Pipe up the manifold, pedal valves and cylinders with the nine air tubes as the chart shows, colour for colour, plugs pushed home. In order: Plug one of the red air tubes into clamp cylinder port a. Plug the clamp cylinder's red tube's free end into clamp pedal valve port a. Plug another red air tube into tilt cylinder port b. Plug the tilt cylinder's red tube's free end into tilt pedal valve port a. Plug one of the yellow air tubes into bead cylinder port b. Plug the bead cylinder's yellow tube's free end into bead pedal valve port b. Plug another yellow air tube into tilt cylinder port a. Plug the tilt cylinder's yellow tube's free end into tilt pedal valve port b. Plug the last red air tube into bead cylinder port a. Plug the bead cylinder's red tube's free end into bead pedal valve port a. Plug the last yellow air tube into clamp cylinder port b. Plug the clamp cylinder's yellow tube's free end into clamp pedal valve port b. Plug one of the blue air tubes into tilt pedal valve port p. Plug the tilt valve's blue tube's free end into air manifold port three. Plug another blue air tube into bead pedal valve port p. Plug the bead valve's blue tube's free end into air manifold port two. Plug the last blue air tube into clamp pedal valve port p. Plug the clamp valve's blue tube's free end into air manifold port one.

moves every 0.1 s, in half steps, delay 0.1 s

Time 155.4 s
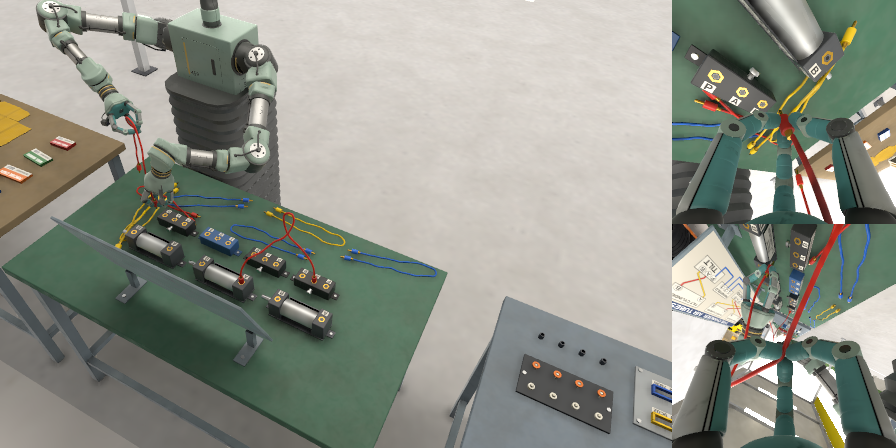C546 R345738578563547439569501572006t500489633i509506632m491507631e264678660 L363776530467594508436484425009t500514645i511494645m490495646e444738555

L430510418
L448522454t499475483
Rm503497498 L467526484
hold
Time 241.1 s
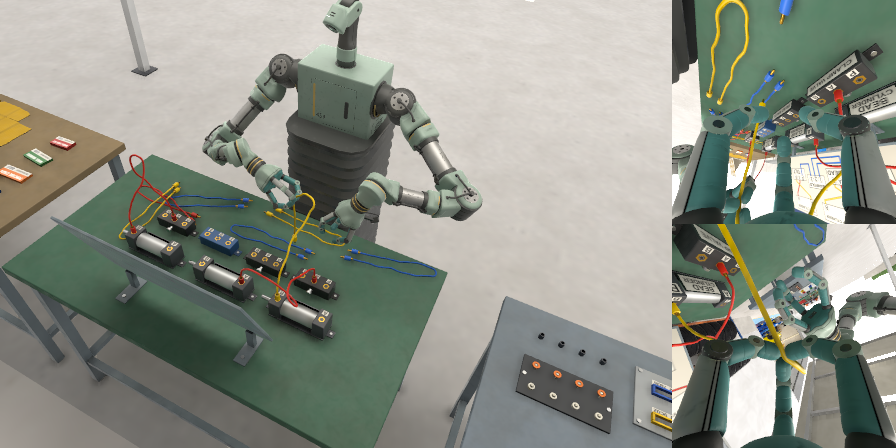C546 R485747510578535448553419525008t500488632i510504632m489505633e408761594 L512770501450586507557539427040t500528647i524486647m476486647e609733504

R517534502500494500500 L457542568546428510500
R509534502 L457540564546432508500
R503534503 L462536558541438507500
R501534502 L469528546535450507500
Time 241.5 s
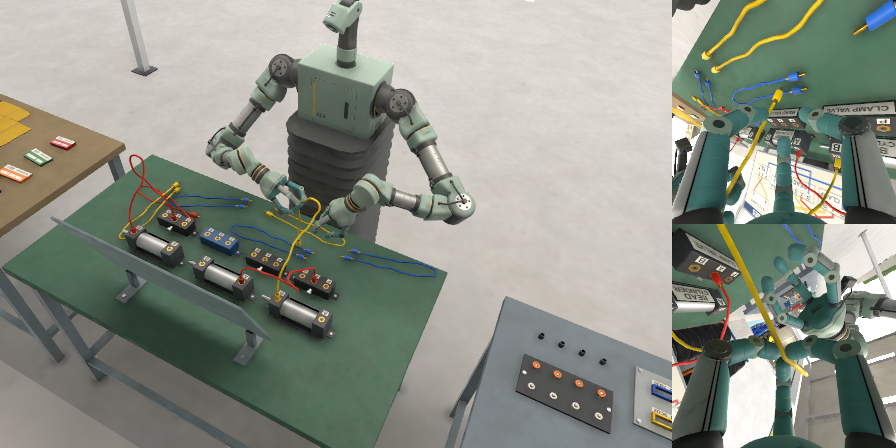C546 R488752509580534451552419527008t500488632i510504632m489505633e411763594 L505776510443582507574554460040t500528647i524486647m476486647e607742508

R501534502 L477520536526462505500
R501526502 L486512523518476503500
hold
hold
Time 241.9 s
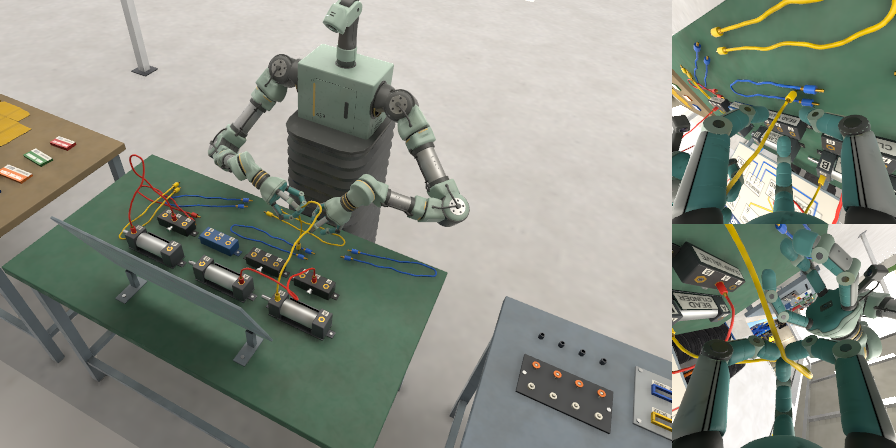C546 R488758509580534451551419527008t500488632i510504632m489505633e412765596 L501781516439579507578561490040t500528647i524486647m476486647e605748511

L499498504
hold
hold
hold
